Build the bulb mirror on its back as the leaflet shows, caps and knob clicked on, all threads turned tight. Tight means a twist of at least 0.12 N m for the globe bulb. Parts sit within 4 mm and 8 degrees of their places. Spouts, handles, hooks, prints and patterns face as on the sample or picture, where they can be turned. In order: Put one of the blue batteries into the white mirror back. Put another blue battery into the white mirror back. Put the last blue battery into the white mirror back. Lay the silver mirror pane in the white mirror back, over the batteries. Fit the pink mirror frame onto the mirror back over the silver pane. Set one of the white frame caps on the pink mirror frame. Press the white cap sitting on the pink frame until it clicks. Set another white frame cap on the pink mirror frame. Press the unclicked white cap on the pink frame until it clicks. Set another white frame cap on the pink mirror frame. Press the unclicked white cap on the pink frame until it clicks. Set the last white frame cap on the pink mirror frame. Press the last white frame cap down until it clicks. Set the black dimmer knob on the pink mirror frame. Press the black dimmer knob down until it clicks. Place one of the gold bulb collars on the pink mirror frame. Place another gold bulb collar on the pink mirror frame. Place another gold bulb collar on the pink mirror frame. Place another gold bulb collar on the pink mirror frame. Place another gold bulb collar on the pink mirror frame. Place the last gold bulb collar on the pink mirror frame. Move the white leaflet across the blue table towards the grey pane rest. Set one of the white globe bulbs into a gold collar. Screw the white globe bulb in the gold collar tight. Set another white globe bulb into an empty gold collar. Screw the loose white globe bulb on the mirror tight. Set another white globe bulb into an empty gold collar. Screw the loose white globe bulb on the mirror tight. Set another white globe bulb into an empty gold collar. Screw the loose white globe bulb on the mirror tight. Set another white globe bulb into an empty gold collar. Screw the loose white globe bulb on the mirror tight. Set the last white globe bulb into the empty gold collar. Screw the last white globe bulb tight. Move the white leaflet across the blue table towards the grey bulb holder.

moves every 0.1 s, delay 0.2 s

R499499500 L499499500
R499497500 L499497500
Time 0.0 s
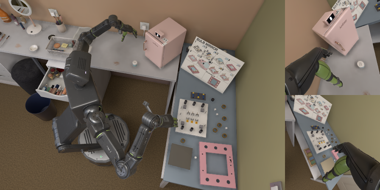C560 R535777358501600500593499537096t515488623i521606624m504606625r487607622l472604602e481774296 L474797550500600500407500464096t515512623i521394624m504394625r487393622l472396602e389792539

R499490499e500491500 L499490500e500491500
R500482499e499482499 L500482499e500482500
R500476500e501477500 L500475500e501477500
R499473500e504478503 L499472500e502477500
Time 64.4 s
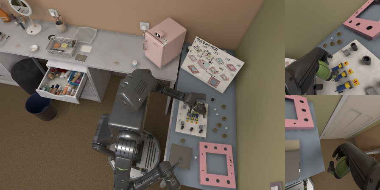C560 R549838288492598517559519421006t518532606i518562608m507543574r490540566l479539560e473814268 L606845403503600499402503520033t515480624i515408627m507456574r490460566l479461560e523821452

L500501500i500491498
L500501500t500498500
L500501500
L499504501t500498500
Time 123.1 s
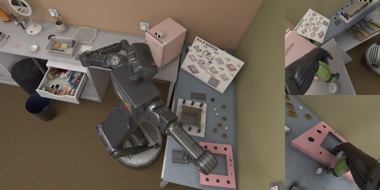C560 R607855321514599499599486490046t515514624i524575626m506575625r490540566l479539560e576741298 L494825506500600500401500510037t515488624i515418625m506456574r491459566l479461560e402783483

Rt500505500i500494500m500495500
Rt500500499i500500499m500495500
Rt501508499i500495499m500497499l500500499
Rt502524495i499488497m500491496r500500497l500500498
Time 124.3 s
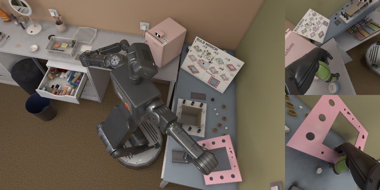C560 R607855321514599499599486490004t514535621i522554621m506553620r491540560l479540555e576741298 L494825506500600500401500510037t515488624i515418625m506456574r491459566l479461560e402783483

R500482502500504499500
R499477504500505499500
R498477505500505499500t506531485i498488495r499501499l500501499
R499481505500504500500
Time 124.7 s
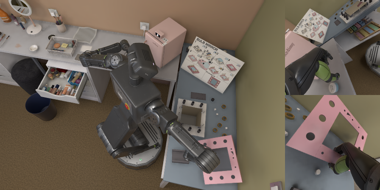C560 R606850321513599498598486486005t514533622i523555623m505552620r491541558l479540553e577737299 L494825506500600500401500510037t515488624i515418625m506456574r491459566l479461560e402783483

R499488504500502500500
R500494502500501499500t506531486i497490497m500490495r500501499l500501499
hold
hold
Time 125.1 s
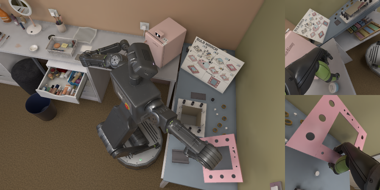C560 R606844323513599498597487481005t514533622i523554622m505552620r490541557l478541552e577730302 L494825506500600500401500510037t515488624i515418625m506456574r491459566l479461560e402783483

Ri499487495m503491495r500501499
R500498501
Rt502531486
hold
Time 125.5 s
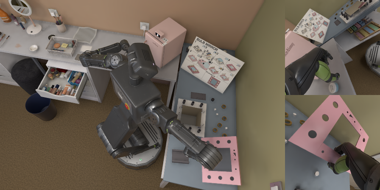C560 R606844323514599498597486480005t517533623i523555623m505550620r490543556l478542551e577730302 L494825506500600500401500510037t515488624i515418625m506456574r491459566l479461560e402783483

Ri497491497
hold
Rm497491494
Re494503495
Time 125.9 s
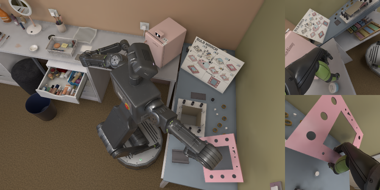C560 R606843323514599498597486481004t515533622i523554623m508550620r490543556l478542551e577730302 L494825506500600500401500510037t515488624i515418625m506456574r491459566l479461560e402783483

hold
R500499503e495502495
R501498505
R502497508500499500500
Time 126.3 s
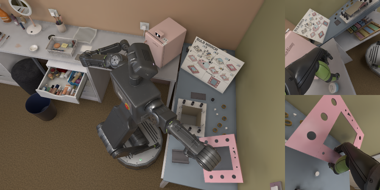C560 R606843323514599498597486480004t514533622i523555623m508550619r490543556l478542551e576730301 L494825506500600500401500510037t515488624i515418625m506456574r491459566l479461560e402783483

R502497511t506531486m497490494
R503495522500498501500
R504494535501496503500
R504492544500494504500
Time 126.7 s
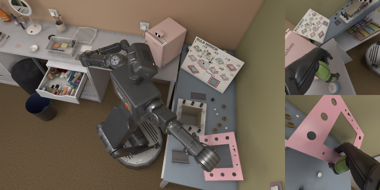C560 R606843327513599498597487482004t514533622i522555623m507550619r490543556l478542551e575731300 L494825506500600500401500510037t515488624i515418625m506456574r491459566l479461560e402783483

R503491549498491505500
R500492546496488505500
R498493541495485506500m497489493
R496495535494484506500
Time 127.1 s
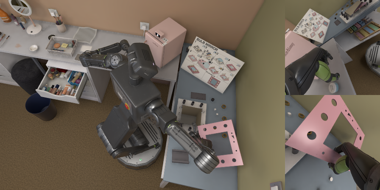C560 R607840346506600497600494492004t515533622i522555623m508550619r490543556l478542551e575735299 L494825506500600500401500510037t515488624i515418625m506456574r491459566l479461560e402783483

R497496528494484505500
R498496523495483505500
R500496520496482504500
R502496518497482504500
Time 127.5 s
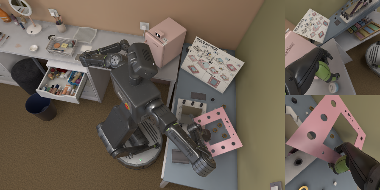C560 R605838359499599488599503516004t514533622i522555623m506550618r490543556l478542551e575746297 L494825506500600500401500510037t515488624i515418625m506456574r491459566l479461560e402783483

R503497516498482504500
R504497515498482503500
R504496514498482503500
R504497513498483504500
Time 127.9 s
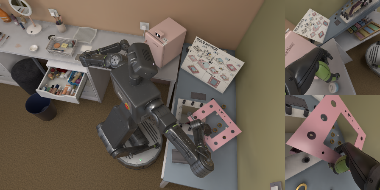C560 R605837366496598483590511541004t514533622i522555623m506550618r490543556l478542551e574752296 L494825506500600500401500510037t515488624i515418625m506456574r491459566l479461560e402783483

R505497512497483504500
R505497512498482503500i499491497m498488492
R506497512498482503500
R506497511498482503500
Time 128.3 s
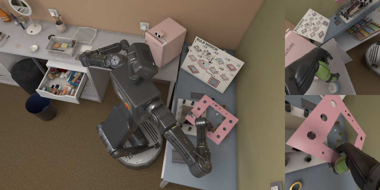C560 R607836372495597477576519562004t515533622i522555623m506550618r490543556l478542551e574759297 L494825506500600500401500510037t515488624i515418625m506456574r491459566l479461560e402783483

R506497510498482503500
R506496510498482503500
R505497511497482503500
R505497510497482502500
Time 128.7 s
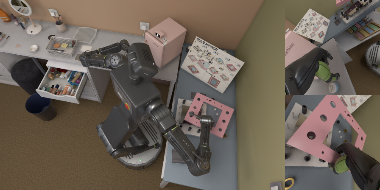C560 R609835376497596472556525579004t515533622i523556623m506549618r490543556l478542551e575766299 L494825506500600500401500510037t515488624i515418625m506456574r491459566l479461560e402783483

R506497510497482502500
R505497510497482502500
R505497510497482502500
R505498509498482501500
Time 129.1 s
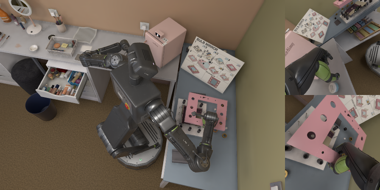C560 R612834380501594467531531590004t515533622i523556624m506549618r490543556l478542551e577775304 L494825506500600500401500510037t515488624i515418625m506456574r491459566l479461560e402783483

R505498509498482501500
R504499509497482501500
R504498509497482500500
R503499508498481500500
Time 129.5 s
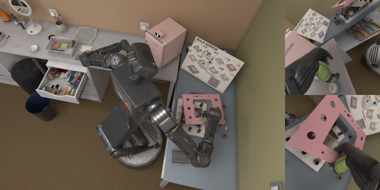C560 R614834384509593463505536593004t515533622i523556624m506549618r490543556l478542551e581780310 L494825506500600500401500510037t515488624i515418625m506456574r491459566l479461560e402783483

R503499508498482500500
R503500508498482500500
R503500508499482499500
R503500507499481499500
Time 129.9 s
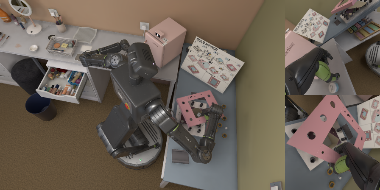C560 R616834388520591463480541589004t515533622i523556624m506549618r490543556l478542551e584784316 L494825506500600500401500510037t515488624i515418625m506456574r491459566l479461560e402783483

R503500506499481499500
R502500506500481499500
R502501506501482499500
R502502506501482499500
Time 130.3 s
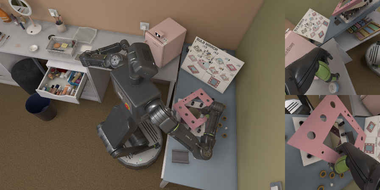C560 R618834390530589467459544580004t515533622i523556624m506549618r490543556l478542551e587785321 L494825506500600500401500510037t515488624i515418625m506456574r491459566l479461560e402783483

R502502506501481499500
R502502505501481499500
R502502505501481500500
R502502505501481500500
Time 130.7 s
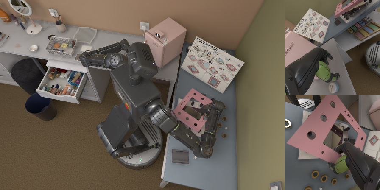C560 R619835394541589478437545564004t515533622i523556624m506549618r490543556l478542551e588786324 L494825506500600500401500510037t515488624i515418625m506456574r491459566l479461560e402783483

R502502505501481499500t506530487i499491498
R502503505501482499500
R502504505501482500500
R502506504501485500500i498488496m499489493
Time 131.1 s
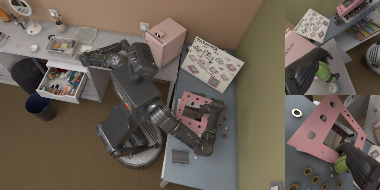C560 R621837397547588492422546544005t515533623i523557624m506549618r490543556l478542551e589786326 L494825506500600500401500510037t515488624i515418625m506456574r491459566l479461560e402783483

R501508502501491500500
R500506500500496500500
R500503499
Rt505531486i498490496m500490495
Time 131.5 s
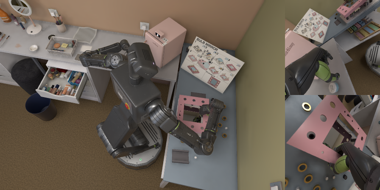C560 R621840399548588501416546529005t516533623i524557625m505549617r490543556l478542551e589787328 L494825506500600500401500510037t515488624i515418625m506456574r491459566l479461560e402783483

R499499500
hold
hold
hold
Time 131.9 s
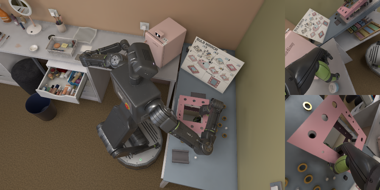C560 R621841399548587501416546528005t517533623i524556624m505549617r490543556l478542551e589788328 L494825506500600500401500510037t515488624i515418625m506456574r491459566l479461560e402783483

hold
Rt503531486i499492498m500491495
R499499499
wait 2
R499502500503500501500
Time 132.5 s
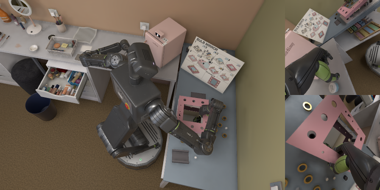C560 R621841399548587501416546528005t516533623i524556624m505549617r490543556l478542551e589788328 L494825506500600500401500510037t515488624i515418625m506456574r491459566l479461560e402783483

R499507500505501502500
R499510500505501502500
R499511501503501501500
R499511501
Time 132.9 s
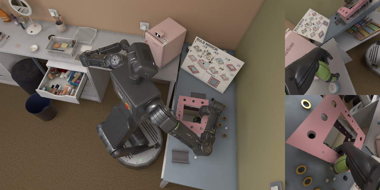C560 R621843399548588504416544530005t516533623i525557624m505549617r490543556l478542551e588788327 L494825507500600500401500510037t515488624i515418625m506456574r491459566l479461560e402783483

R499509500
R500505499
hold
hold
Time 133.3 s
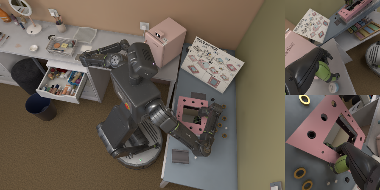C560 R621848399547588505416543532005t516533623i525557624m505549617r490543556l478542551e587790327 L494825506500600500401500510037t515488624i515418625m506456574r491459566l479461560e402783483

hold
Rt502531487
hold
R499499500
hold
R499499500501500501500
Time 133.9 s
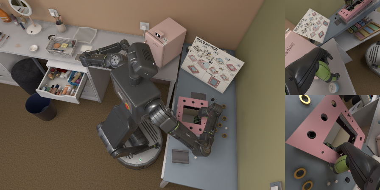C560 R621848399547588505416543532005t516533623i525557624m505549617r490543556l478542551e587790327 L494825506500600500401500510037t515488624i515418625m506456574r491459566l479461560e402783483

hold
R500499500502501500500
R500499501502502500500
R500499500502501500500
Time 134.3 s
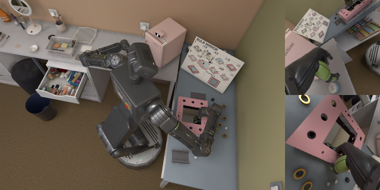C560 R621848399547588506416543533005t516533623i525557624m505549617r490543556l478542551e587790326 L494825506500600500401500510037t515488624i515418625m506456574r491459566l479461560e402783483

R500500500501500499500
hold
R499499500500500499500
R499498500500500498500
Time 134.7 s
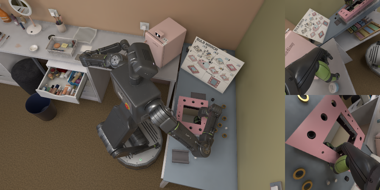C560 R621848400549587507417544535005t516533623i525557624m505549617r490543556l478542551e586790325 L494825506500600500401500510037t515488624i515418625m506456574r491459566l479461560e402783483

hold
R499499500499500499500
R499499500499500499500
R499498500500500499500
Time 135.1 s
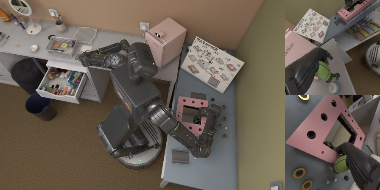C560 R621848400551586507418546535005t516533623i525557624m505549617r490543556l478542551e586790325 L494825506500600500401500510037t515488624i515418625m506456574r491459566l479461560e402783483

R499498500500500498500i497490496
hold
hold
hold
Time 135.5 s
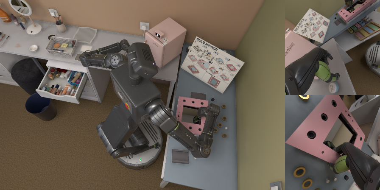C560 R621848400554584506420549534005t516533623i524556624m505549617r490543556l478542551e586790325 L494825506500600500401500510037t515488624i515418625m506456574r491459566l479461560e402783483

R500499499500501500500
hold
Rt502530486i499492498
R500499499500500499500
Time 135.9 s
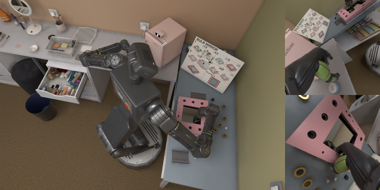C560 R621848400554584506420549535004t516533623i523555623m505549617r490543556l478542551e586790325 L494825506500600500401500510037t515488624i515418625m506456574r491459566l479461560e402783483

hold
R499499500500500499500
R499499500500500499500
R499499500500500499500
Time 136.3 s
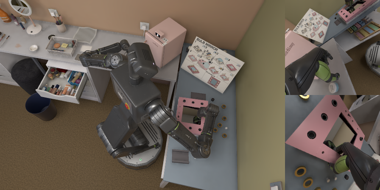C560 R621848399556583506421551535005t515533623i524556624m505549617r490543556l478542551e586790324 L494825506500600500401500510037t515488624i515418625m506456574r491459566l479461560e402783483

R500499500500500499500
hold
R499499499
hold
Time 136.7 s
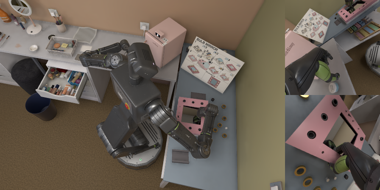C560 R621848399558582506422553535005t516533623i524556624m505549617r490543556l478542551e585790324 L494825506500600500401500510037t515488624i515418625m506456574r491459566l479461560e402783483

hold
R500499500499500500500
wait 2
R501498500t500516495i499495499m500495498
R501497500t499500500i500499500m500499500
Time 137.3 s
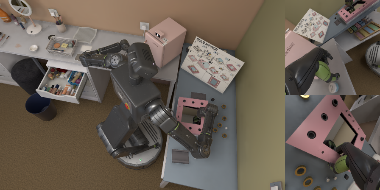C560 R621848399558581505422553534005t516533623i524556624m505549617r490543556l478542551e585790324 L494825506500600500401500510037t515488624i515418625m506456574r491459566l479461560e402783483

R501497499t500498500i500502500m500502500
R501496499499500500500t500497500i500503500m500505501
R501496499498500501500t500491500i501512500m500514504r500499502l500499501
R500496500498499503500t500478501i500526500m500530506r500498506l501498505
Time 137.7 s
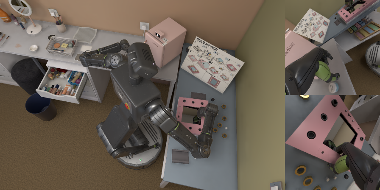C560 R621848399558581505422553534008t516531623i525558625m506549617r490543556l478542551e586790324 L494825506500600500401500510037t515488624i515418625m506456574r491459566l479461560e402783483

R499497500497498505500t500478501i499531499m500531506r500499504l500499503
R497497501497498505500i498531497m500522503r500499503l501498505
R495500501496498506500i497526497m501516502r500499505l500499504
R494501501496498506500i498525497m501513501
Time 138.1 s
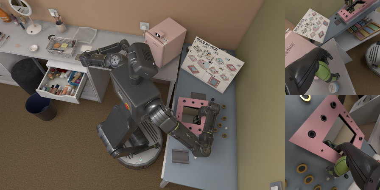C560 R622845399555583503421552532048t516512624i524577625m506575623r490541560l478540554e587789326 L494825506500600500401500510037t515488624i515418625m506456574r491459566l479461560e402783483

R492501502496499506500i500524497m501512501r500500504l500500502
R491501503496498506500i500523497
R490501503496498507500i501522497m501510500l501500501
R490500502497498507500i501522497m501510501
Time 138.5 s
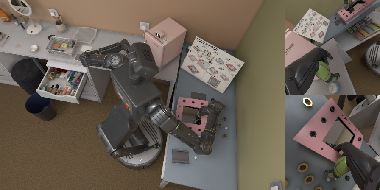C560 R622844399550587499417548528065t515506624i521585624m506586625r490540565l478539558e589789329 L495825506500600500401500510037t515488624i515418625m506456574r491459566l479461560e402783483

R493500501497498507500i502519497
R494500501497498507500
R495500501497499507500i503517498m501506501
R496502500497499507500i503515498
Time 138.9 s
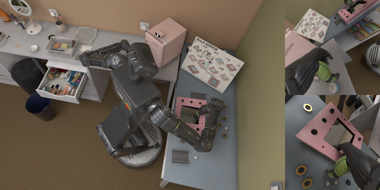C560 R621844400543590496413543524069t515506624i521590624m506590625r490540566l479539559e590790333 L494825507500600500401500510037t515488624i515418625m506456574r491459566l479461560e402783483

R496503500498499507500i503512499m500502500
R497503500499499505500i503511499m500501500
R497502499499499504500i504510499m500499500
R498501499i503510499
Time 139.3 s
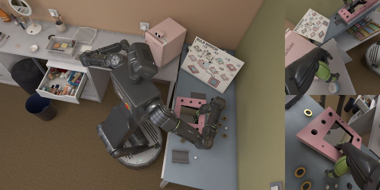C560 R620844400536593494410537522072t515506624i523594624m507593626r490540566l479539559e592790337 L494825507500600500401500510037t515488624i515418625m506456574r491459566l479461560e402783483

R499501499i502504499m500496499
R499499499i501500500m500495499
R499494499i500497500m499494499
R500488498i499493501m499495500
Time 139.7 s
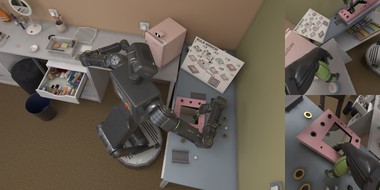C560 R619844400532594493408533521075t515506624i525599624m507593626r490540566l479539559e592790338 L494825507500600500401500510037t515488624i515418625m506456574r491459566l479461560e402783483

R500484499i498490501m500495500
R501485499i498491501m500495500
R502490499i498491501m500495500
Ri499491501m500495500
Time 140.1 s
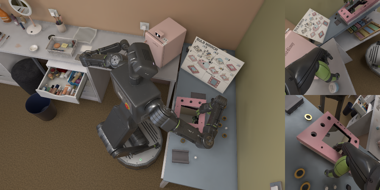C560 R618840400532594493408533520072t515506624i525595625m506590625r490540566l479539559e593789337 L494825507500600500401500510037t515488624i515418625m506456574r491459566l479461560e402783483

Ri499491500
Ri499491500
Ri499492500
Ri499493500m500499500
